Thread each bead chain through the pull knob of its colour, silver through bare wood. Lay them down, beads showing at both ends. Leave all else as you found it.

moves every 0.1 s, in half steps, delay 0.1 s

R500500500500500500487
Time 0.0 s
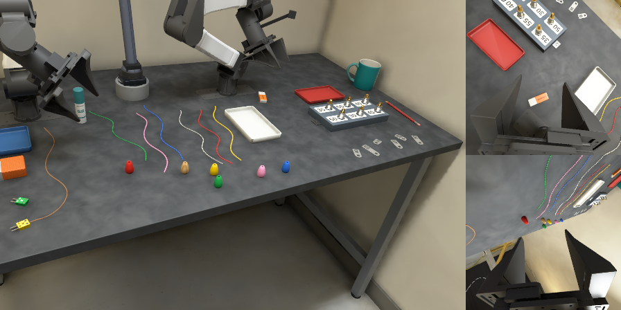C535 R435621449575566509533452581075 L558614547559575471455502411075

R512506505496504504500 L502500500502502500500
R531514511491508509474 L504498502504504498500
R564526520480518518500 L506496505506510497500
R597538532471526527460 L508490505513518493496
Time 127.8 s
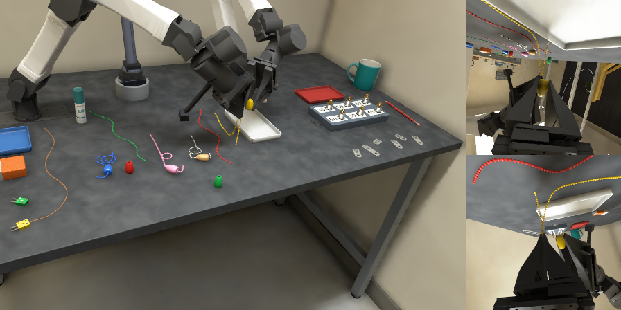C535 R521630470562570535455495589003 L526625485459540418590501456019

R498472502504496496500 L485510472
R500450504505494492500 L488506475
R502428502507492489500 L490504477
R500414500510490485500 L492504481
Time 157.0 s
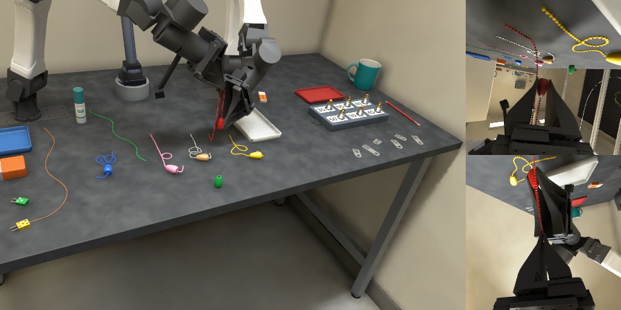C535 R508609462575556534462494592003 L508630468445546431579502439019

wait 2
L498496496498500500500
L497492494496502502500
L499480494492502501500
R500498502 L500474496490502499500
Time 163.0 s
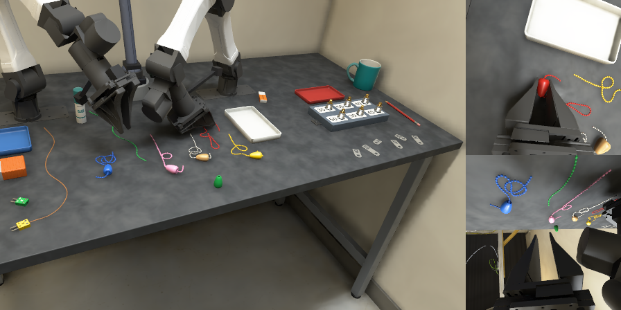C535 R454633442556578472544500590022 L502647496537589529558502419019

hold
L498502504502498500500
L498502504504498500500
L500504502
L500504502504500498500
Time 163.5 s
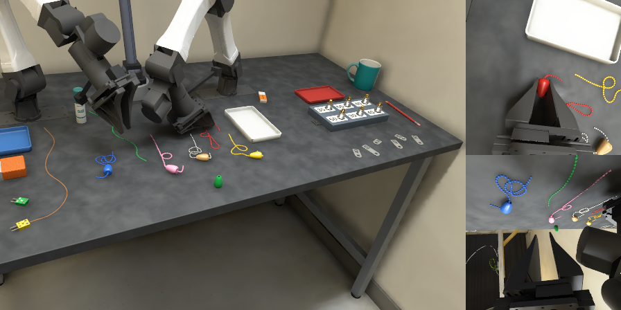C535 R454633442556578472544500590022 L501648496537588530559503419019

hold
hold
hold
L498502500498500502500
L496506498
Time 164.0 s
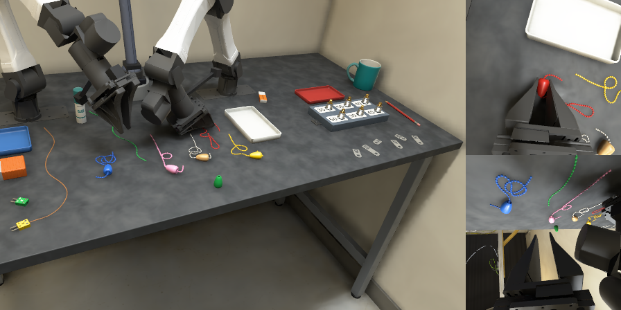C535 R454633442556578472544500590022 L501648496537588530558503419019

L498506498498500502500
hold
hold
hold
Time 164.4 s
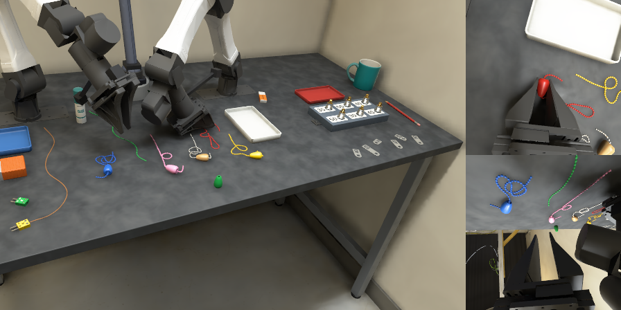C535 R454633442556578472544500590022 L501648496537588530558503419019

L496504498498500502521
hold
hold
hold
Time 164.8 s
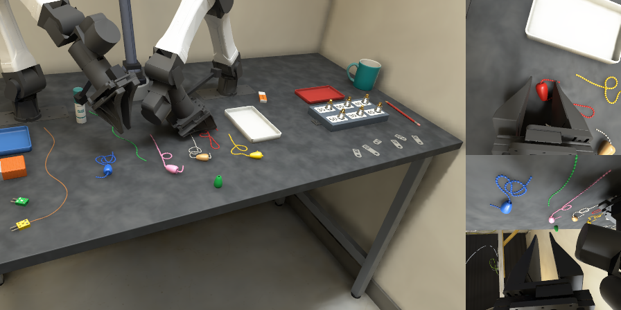C535 R454633442556578472544500590022 L501648497537588530558503419040

R494500503502502502500
R493482507502506504500 L494490495
R493458511502512504500 L493472491496498504500
R471440513500520504500 L495446467485490511500
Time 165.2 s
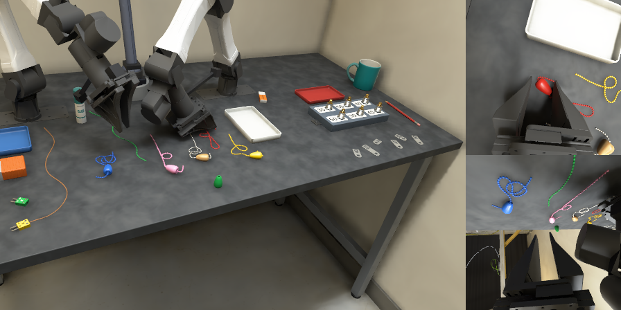C535 R453630443554579471547500588022 L501646496536589529558502419040

R444440519499528506500 L500428438472482519500
R468476535497534508500 L510436396455470534500
R521526550495536510500 L523460364440462542500
R541572554495536508500 L530476340429456549500
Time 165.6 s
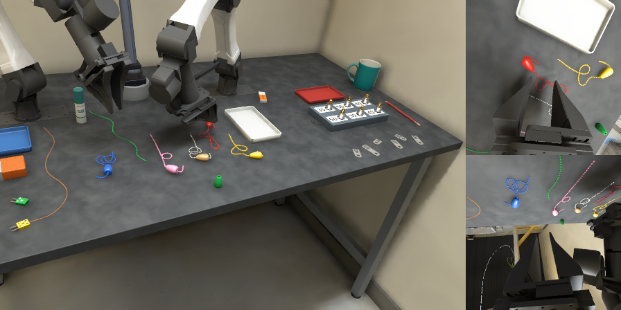C535 R450625449545580460562504578022 L503636479516598508572495431040

R528596545495534506500 L530480334427456551500
R509588531498526504500 L532482340429456551500
R502564520498518502500 L533486350431458550500
R501534510 L530496374439464544500
